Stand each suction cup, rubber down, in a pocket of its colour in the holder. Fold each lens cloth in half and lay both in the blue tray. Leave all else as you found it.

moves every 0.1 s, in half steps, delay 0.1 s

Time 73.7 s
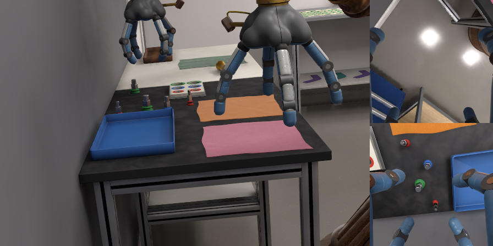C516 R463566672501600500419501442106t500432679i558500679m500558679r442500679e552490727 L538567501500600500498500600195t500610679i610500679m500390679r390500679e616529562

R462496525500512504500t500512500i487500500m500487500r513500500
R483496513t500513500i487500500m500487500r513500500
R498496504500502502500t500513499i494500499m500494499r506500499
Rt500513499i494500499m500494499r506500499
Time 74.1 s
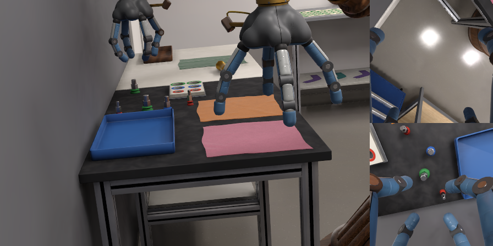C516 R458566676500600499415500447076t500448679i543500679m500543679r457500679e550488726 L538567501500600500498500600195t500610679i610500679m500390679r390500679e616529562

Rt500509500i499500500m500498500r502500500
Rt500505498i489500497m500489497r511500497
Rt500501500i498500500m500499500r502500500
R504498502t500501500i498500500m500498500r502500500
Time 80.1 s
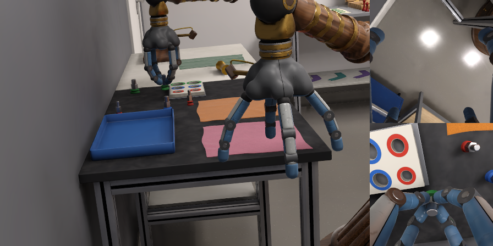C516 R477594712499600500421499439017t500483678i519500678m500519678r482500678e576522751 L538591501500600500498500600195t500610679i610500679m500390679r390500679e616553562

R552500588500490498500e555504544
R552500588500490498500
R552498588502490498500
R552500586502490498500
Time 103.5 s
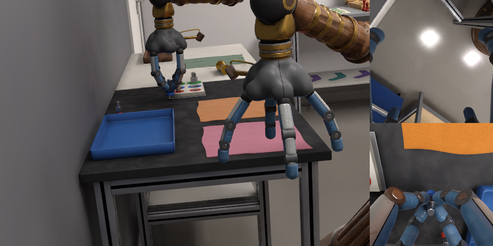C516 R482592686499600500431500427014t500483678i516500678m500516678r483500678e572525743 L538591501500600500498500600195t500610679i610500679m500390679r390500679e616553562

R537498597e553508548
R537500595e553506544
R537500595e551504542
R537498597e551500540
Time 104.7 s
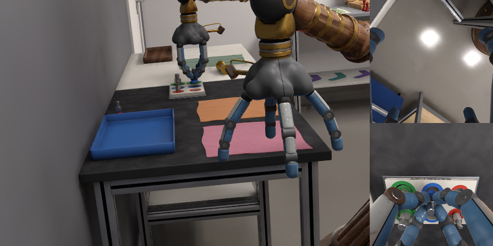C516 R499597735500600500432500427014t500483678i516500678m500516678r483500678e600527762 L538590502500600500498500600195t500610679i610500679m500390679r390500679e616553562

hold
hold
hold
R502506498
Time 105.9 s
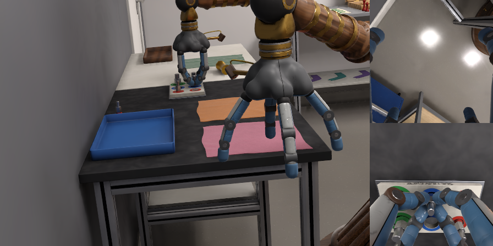C516 R499603734500600500431500427014t500483678i516500678m500516678r483500678e601529760 L538590502500600500498500600195t500610679i610500679m500390679r390500679e616553562

hold
hold
hold
R502498498
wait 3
Rt500504498i493500496m500494497r506500497
Rt500501500i499500500m500499500r501500500
Rt500499500i501500500m500501500r499500500
Rt500498500i501500500m500501500r498500500
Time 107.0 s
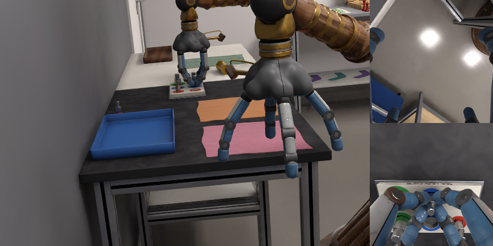C516 R500603734500600500431500427016t500482678i517500679m500517679r482500679e601529760 L538590502500600500498500600195t500610679i610500679m500390679r390500679e616553562

Ri501500499m500501499
Rm500501499
hold
hold
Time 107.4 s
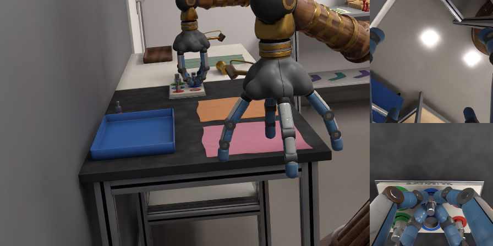C516 R500603734500600500431500427020t500480678i519500678m500519678r480500678e601529760 L538591502500600500498500600195t500610679i610500679m500390679r390500679e616553562

R502492500t500495500i507500500m500506500r495500500
R502482498t500488500i513500500m500511500r490500500
R502464498t500490500i511500500
R502448500i506500501m500507501
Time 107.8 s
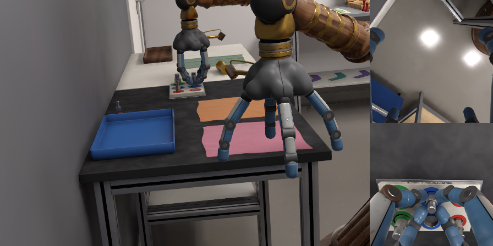C516 R500600734500600500431500427034t500472678i527500678m500526678r474500678e601528761 L538590502500600500498500600195t500610679i610500679m500390679r390500679e616553562

R519448493t500499501
R547464483e529504508
R572482471
R587492466
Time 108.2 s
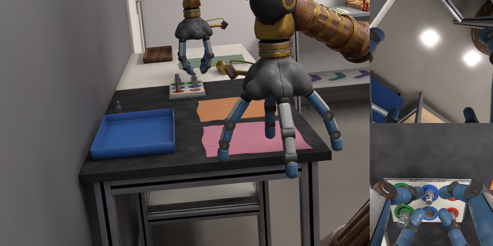C516 R506591731499600501431500427042t500469679i531500679m500530679r470500678e608530762 L538591502500600500498500600195t500610679i610500679m500390679r390500679e616553562

R593498461e571520493
R595500461e560492524
R595500461e546460558
R595500463e533440575
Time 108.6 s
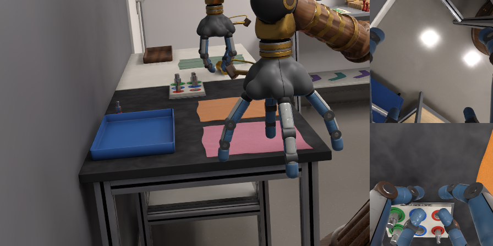C516 R526590723499600501431500427042t500469679i531500679m500530679r470500679e623528767 L538591501500600500498500600195t500610679i610500679m500390679r390500679e616553562

R595502463e520430578
R597502463e515430569
R597502463e512436557
R595504463e509446545
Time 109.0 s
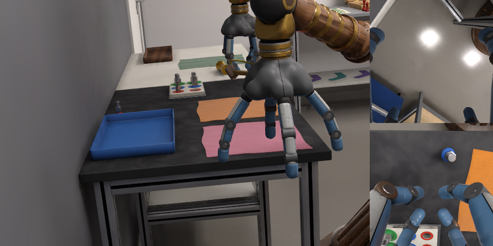C516 R547591715499600501431500427042t500469679i531500679m500530679r470500679e628513782 L538590502500600500498500600195t500610679i610500679m500390679r390500679e615553562

R576510470e495452536
R547518481e488468521
R525520492e493488508
hold
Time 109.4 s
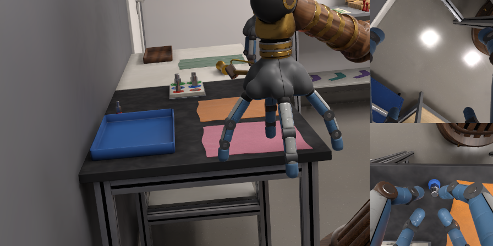C516 R561594709499600501431500427042t500469679i531500679m500530679r470500679e628507787 L538590501500600500498500600195t500610679i610500679m500390679r390500679e615553562

hold
hold
hold
R502510496t500506500i495500500m500495500r504500500
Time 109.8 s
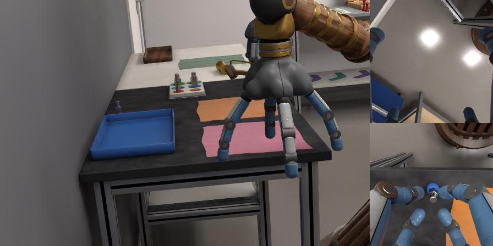C516 R561594709500600500431500427042t500469679i531500679m500530679r470500679e628507787 L538590502500600500498500600195t500610679i610500679m500390679r390500679e615553562

R500522494
R498528494t500506500i494500500m500495500r504500501
R500530496t500506500i494500500m500495500r505500500
R502530500t500506500i494500500m500495500r505500500
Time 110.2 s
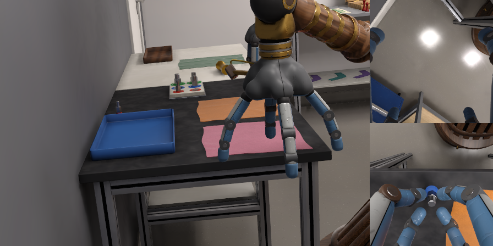C516 R561600708500600500431500427030t500476679i525500679m500526679r474500679e627509786 L538591502500600500498500600195t500610679i610500679m500390679r390500679e615553562

R502524498t500506500i494500500m500494500r506500500
R502512498t500506500i494500500m500494500r505500500
Rt500506500i494500500m500494500r506500500
Rt500501499i494500499m500499499r501500499
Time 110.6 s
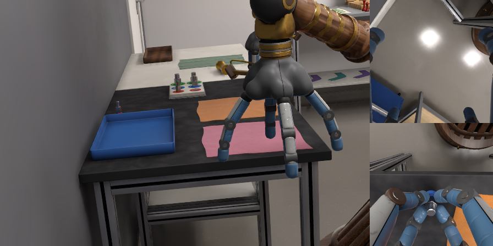C516 R561604708500600500431500427019t500482680i519500680m500520680r479500680e627510785 L538590502500600500498500600195t500610679i610500679m500390679r390500679e615553562

Rt500504497i496500497m500495497r504500497
Rt500508495i491500494m500489494r510500494
Rt500511494i487500492m500484492r515500492
Rt500509496i489500495m500487494r512500495
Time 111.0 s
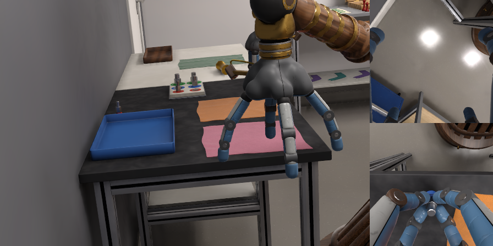C516 R561604708500600500431500427016t500484679i517500679m500519679r480500679e627510785 L538591502500600500498500600195t500610679i610500679m500390679r390500679e615553562

Ri489500495
Ri489500494
Rr512500494
Ri489500494
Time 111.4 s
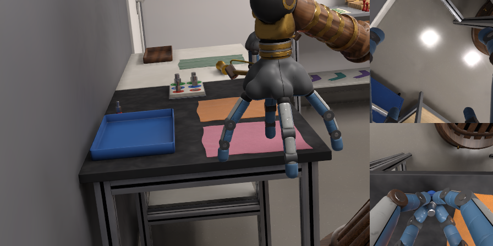C516 R561604708500600500431500427014t500485679i516500679m500518679r481500679e627510785 L538590502500600500498500600195t500610679i610500679m500390679r390500679e615553562

Rm500488494
R502490500t500508496
R502472500
R494448502
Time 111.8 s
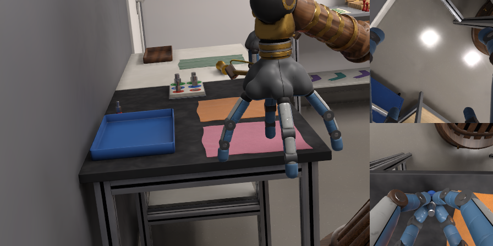C516 R561601709500600500431500427014t500485679i516500679m500518679r482500679e627509786 L538590502500600500498500600195t500610679i610500679m500390679r390500679e615553562

R482428505
R459430513t500509495i488499493m499487493r512501493e473486508
R430450523t500510495i487499493m499486492r513501493
R412474530t500510494i486499492m499485491r514501492
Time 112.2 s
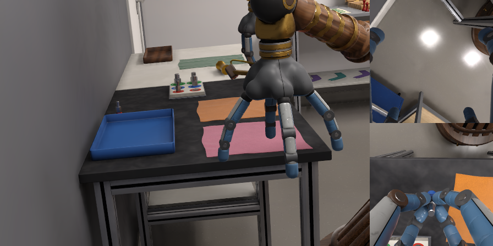C516 R551587712500600500431500427013t500485679i516500678m500518679r482500678e621505788 L538590502500600500498500600195t500610679i610500679m500390679r390500679e615553562

R405488533
R405496533
R405498531
R405498531
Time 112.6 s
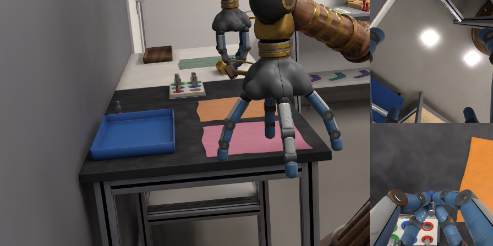C516 R530586719501600500431501427013t500485678i516500678m500517678r482500678e608504786 L538590502500600500498500600195t500610679i610500679m500390679r390500679e615553562

R405496531
R405496531
R405498531
R405500531
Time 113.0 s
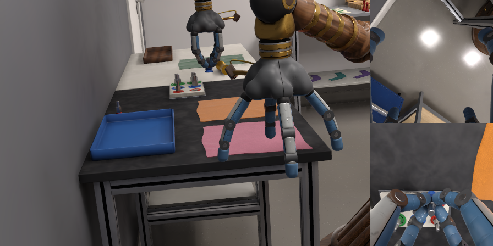C516 R508586726501600500431501427013t500485678i516500678m500517678r483500678e594501783 L538590502500600500498500600195t500610679i610500679m500390679r390500679e616553562

R405502533e433482479
R411512532e436486475
R420528528e442496468
R444538520e458506469
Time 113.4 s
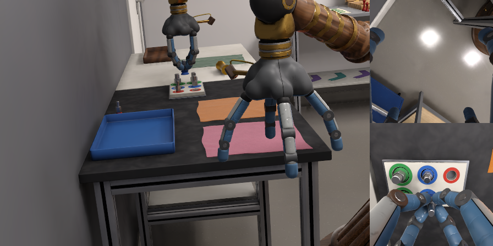C516 R488590733501600500431501427013t500485678i516500678m500517678r483500678e579499777 L538590502500600500498500600195t500610679i610500679m500390679r390500679e616553562

R477542508e482514479
R498532502e497514488
hold
R504500500
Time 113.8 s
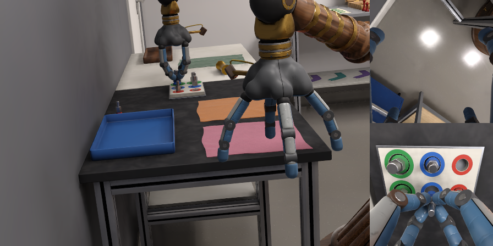C516 R484596734501600500431500427013t500485678i516500678m500517678r483500678e577501774 L538590502500600500498500600195t500610679i610500679m500390679r390500679e616553562

hold
hold
R502508498
R504516496
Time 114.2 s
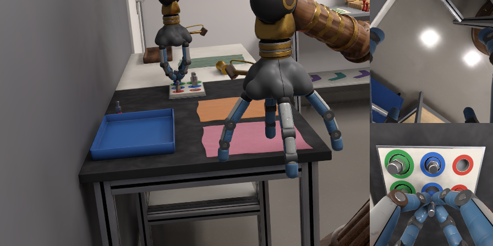C516 R484597734500600500431500427013t500485678i516500678m500517678r483500678e578501774 L538590502500600500498500600195t500610679i610500679m500390679r390500679e616553562

R504518496
R504518498
R502518498
R502516498
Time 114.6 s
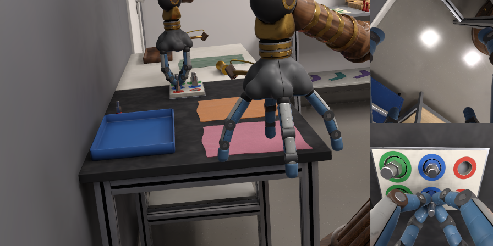C516 R485602734500600500431500427013t500485678i516500678m500517678r483500678e578503772 L538590502500600500498500600195t500610679i610500679m500390679r390500679e616553562

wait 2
R500500500t500507497i490499495m500489495r510500495
Rt500502499i496500498m500496498r503500498
R502500498t500499500i501500500m500501500r499500500
Ri501500500m500501500r499500500
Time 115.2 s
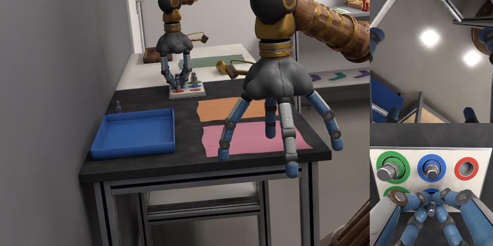C516 R485603734500600500431500427017t500483679i517500679m501519679r481499679e578504772 L538591502500600500498500600195t500610679i610500679m500390679r390500679e616553562

Rt500498500i502500500m500502500r499500500
Rr499500500
Rt500499499
hold
R502496500t500499499i502500499m500502499r498501499
R502486500t500492501i508500500m500508500r491501500
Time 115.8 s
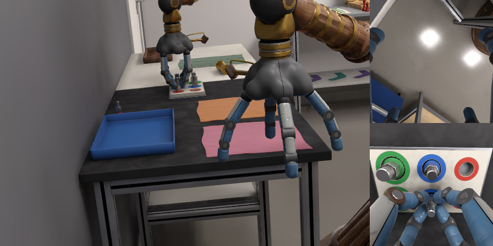C516 R485603734500600500431500427020t500482678i519500679m501521679r480499679e578504772 L538590502500600500498500600195t500610679i610500679m500390679r390500679e616553562

R502472500t500491501i509500500m499508500r490501500
R502454498r493500501
R498442494t500497500m500502501r499500501e489474513
R482454473e468476496
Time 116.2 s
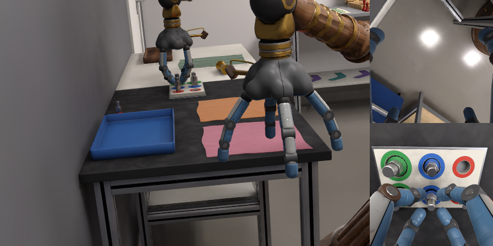C516 R485596733500600500431500427036t500473679i527500678m500528679r471500679e578500775 L538590502500600500498500600195t500610679i610500679m500390679r390500679e616553562

R464472445500500500500
R451486428500500502500
R446496420500500504500
R444498416499500508500
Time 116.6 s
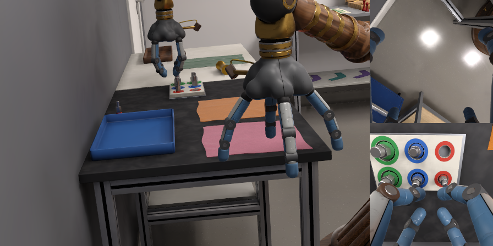C516 R476591721499600500431499427036t500472679i528500678m500528679r472500679e566499766 L538591502500600500498500600195t500610679i610500679m500390679r390500679e616553562

R444496416501500512500e444498444
R446496416501500512500e446494444
R446498416499500514500e450498440
R444498416499500514500
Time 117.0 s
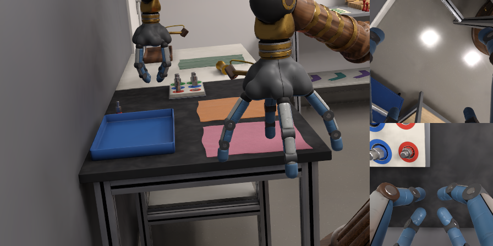C516 R463591702492600500432495427036t500472679i528500678m500528679r472500679e555499753 L538591501500600500498500600195t500610679i610500679m500390679r390500679e616553562

R444498418499500514500
R444500416499500514500
R444498418499500514500
R446502420499500512500e458490423
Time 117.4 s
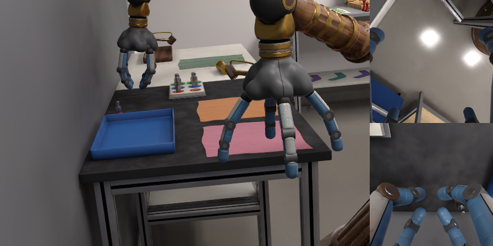C516 R449591683484599500432489427036t500472679i528500678m500528679r472500679e545499738 L538591501500600500498500600195t500610679i610500679m500390679r390500679e616553562

R449504426501500512500e462490423
R466512447501498510500e476498440
R482518473499500508500
R493512491
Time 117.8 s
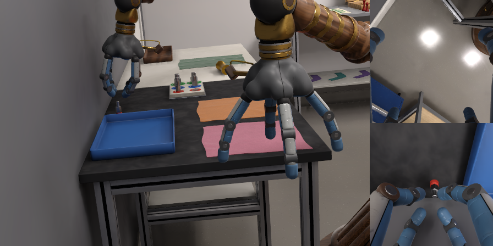C516 R439593669478597500433485427036t500472679i528500678m500528679r472500679e539498725 L538591501500600500498500600195t500610679i610500679m500390679r390500679e616553562

hold
hold
hold
hold
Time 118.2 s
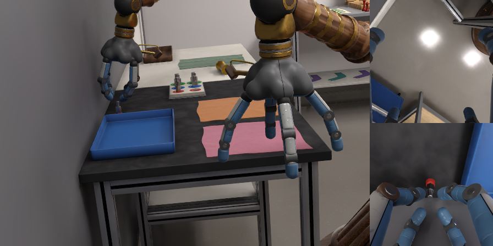C516 R439594669476597500433483428036t500472679i528500678m500528679r472500679e539498725 L538591501500600500498500600195t500610679i610500679m500390679r390500679e616553562

hold
hold
R502498502
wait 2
R504508504t500503500i498500501m500496500r503500500
R504520506t500505500i496500501m500494500r506500500
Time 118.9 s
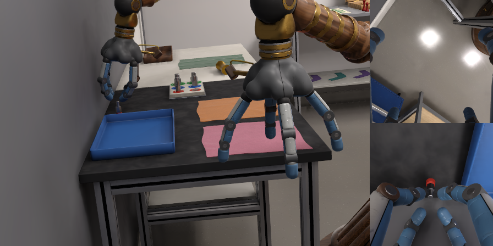C516 R438595669476597500433483428036t500472679i528500678m500528679r472500679e540498725 L538591501500600500498500600195t500610679i610500679m500390679r390500679e616553562

R502528504t500505500i495500500m500494499
R502530502t500505500i494500500m500493500r506500500
R504528502t500505500i494500500m500494500r506500500
R504522500t500505500i494500500m500494500r506500500
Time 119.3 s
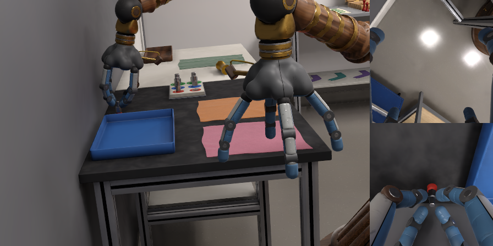C516 R438601670476597500433483427023t500479679i522500679m500521679r479500679e540501722 L538591501500600500498500600195t500610679i610500679m500390679r390500679e616553562

R502512500t500505500i494500499m500493499r506500499
Rt500505500i494500499m500494499r507500499
Rt500502499i496500498m500496498r504500498
Rt500505496i491500495m500490494r509500495
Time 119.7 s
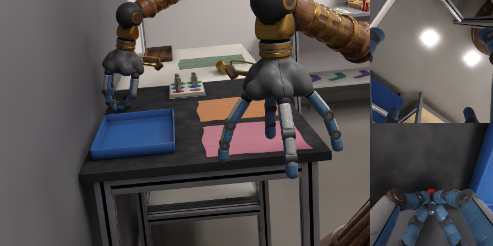C516 R438604669476597500433483427014t500483680i518500680m500517680r483500680e540502721 L538591501500600500498500600195t500610679i610500679m500390679r390500679e616553562

Rt500509494i486500492m500485491r514500491
Rt500510494i485500491m500484491r515500491
hold
Rm500486492
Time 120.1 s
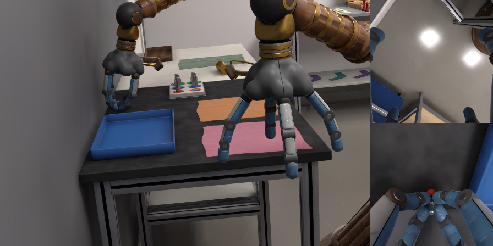C516 R438604669476597500433483428012t500484678i516500678m500515679r485500678e540502721 L538591501500600500498500600195t500610679i610500679m500390679r390500679e616553562

Rr513501493
hold
R504494502
R504478502
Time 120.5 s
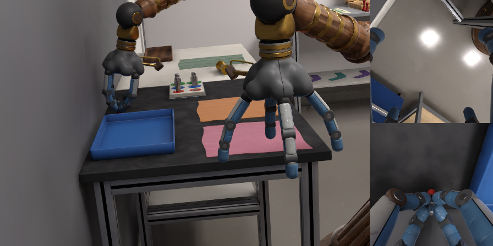C516 R439604670476597500433483428011t500484678i516500678m501514678r486500678e541502721 L538591501500600500498500600195t500610679i610500679m500390679r390500679e616553562

R506462504e495484518
R527454520e508488549
R553458542e530500576
R570476557e548512586
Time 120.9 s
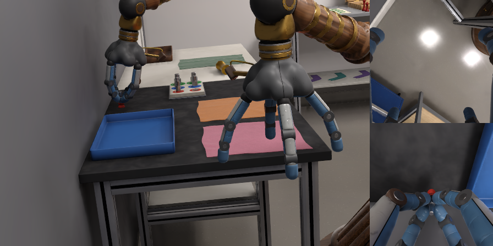C516 R444595674475597500433483428011t500484678i516500678m501514678r486500678e544500734 L538591501500600500498500600195t500610679i610500679m500390679r390500679e616553562

R580492564e556518584
R581500566e562520581
R581500566e565516575
R582502564e567514569
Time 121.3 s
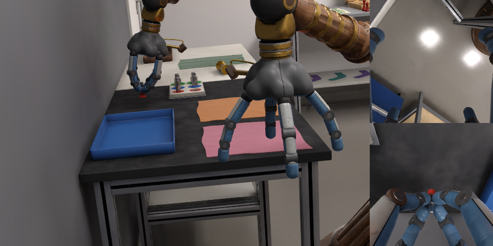C516 R461594688475597500433482428011t500484678i516500678m501514678r486500678e559504753 L538591501500600500498500600195t500610679i610500679m500390679r390500679e616553562

R582502564e569512565
R581500566e572510561
R581500566e574506560
R581500566e576502556
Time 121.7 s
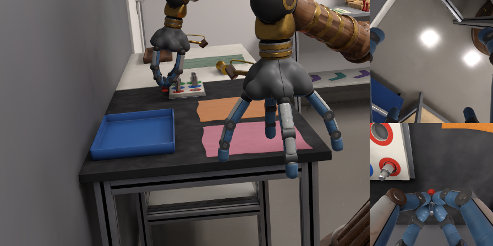C516 R479594703475597500433482428011t500484678i516500678m501514678r486500678e576507768 L538591501500600500498500600195t500610679i610500679m500390679r390500679e616553562

R579500566e576498552
R580502564e577494548
R574504558e571492543
R555510542
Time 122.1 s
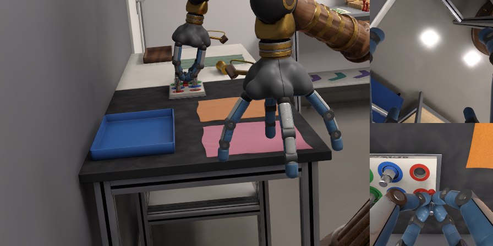C516 R496594717475597500433482428011t500484678i516500678m501514678r486500678e594506780 L538590502500600500498500600195t500610679i610500679m500390679r390500679e616553562

R532516526
R515512511
hold
hold
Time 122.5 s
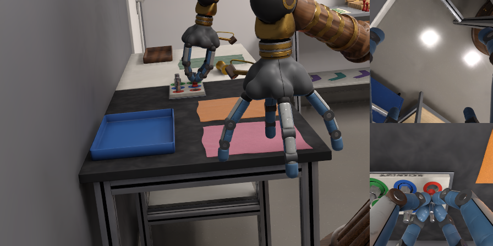C516 R500597720476597500433483428011t500484678i516500678m501514678r486500678e599506782 L538591502500600500498500600195t500610679i610500679m500390679r390500679e616553562

hold
R502504498
R500512498
R500518496
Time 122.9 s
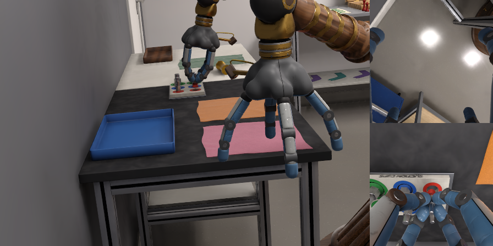C516 R500598720476597500433483428011t500484678i516500678m501514678r486500678e599507781 L538590502500600500498500600195t500610679i610500679m500390679r390500679e616553562

R500518498
R502516500i487499493m499487493r512501494
R502514500
R502508500
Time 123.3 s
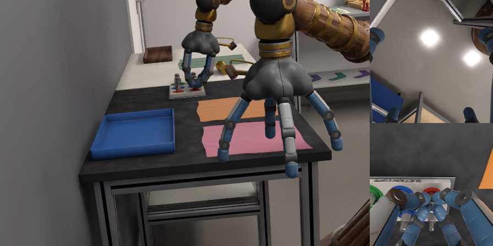C516 R500602720476597500433483428011t500484678i516500678m501514678r486500678e599509780 L538590502500600500498500600195t500610679i610500679m500390679r390500679e616553562

hold
hold
Rt500505498i493500497m500493497r506501497
R502500498t500499500i499500500m500499500r501500500
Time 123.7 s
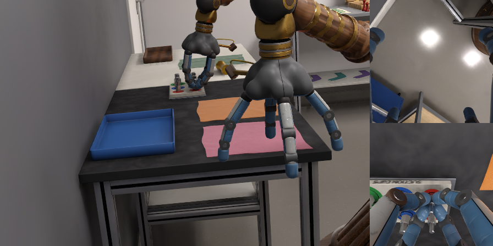C516 R500603720476597500433483428011t500484678i516500678m500515679r485500678e599509780 L538591502500600500498500600195t500610679i610500679m500390679r390500679e616553562

Ri501500500m500501500r499500500
Rt500498499i502500499m500501499r499500499
Ri502500499m500501499r499500499
Rt500499500
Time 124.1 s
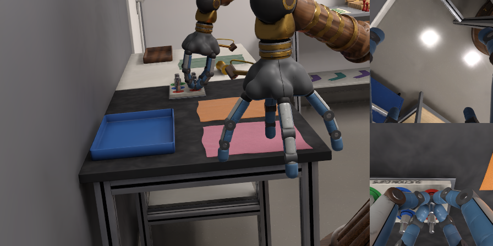C516 R500603720476597500433483428015t500482678i518500678m500517679r483500678e599509780 L538591502500600500498500600195t500610679i610500679m500390679r390500679e616553562

R502492500t500495501i505500500m500506500r494500500
R502482500t500489501i509500501m500513500r487500500
R502464498t500491501m500511501r489500501
R502448498m500506501r493500501
